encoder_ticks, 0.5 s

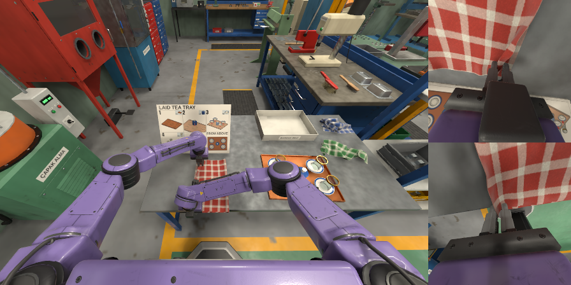R joints 66 1 73 93 38 90 72, 311 98 814, 1 0 -100, 1 -100 0, 12. L joints 71 13 81 56 -75 -82 -110, 578 81 815, 0 0 -100, -1 100 0, 13. Torso joints 830. Base. Head 0 50. Camera 126 0 1542, 64 0 -77, 0 -100 0
2803,2056,2876,3101,2478,3068,2866,12,2857,2198,2969,2686,1190,1119,800,13,830,0,0,2048,2050,2617

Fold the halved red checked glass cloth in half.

2809,2056,2882,3105,2486,3075,2861,24,2865,2208,2968,2704,1195,1113,808,24,830,0,0,2048,2050,2616
